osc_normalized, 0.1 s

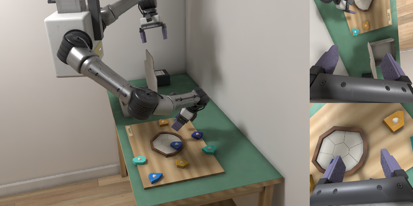R 464 -173 95, -58 14 -80, 23 97 0, 79. L 369 10 456, 13 -24 -96, -96 20 -18, 94. Base. Camera 437 -1509 877, -5 89 -45, 100 3 -5

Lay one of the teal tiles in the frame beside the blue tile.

[0.012, 0.087, 0.008, 0.002, -0.016, 0.167, -0.68, 0.000, 0.000, 0.000, 0.000, 0.000, 0.000, -1.00, 0.000, 0.000, 0.000]
